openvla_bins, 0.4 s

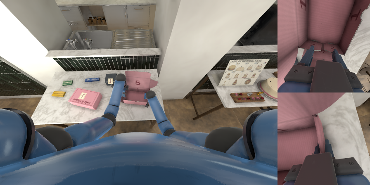R 102 48 940, 5 12 99, 99 10 -6, 13. L -135 2 896, 0 49 87, -11 87 -49, 63. Base. Head 0 60. Camera 866, 0 -50 -87

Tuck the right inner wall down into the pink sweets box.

128 134 138 127 129 128 29 128 128 128 128 128 128 172 128 128 128 128 128
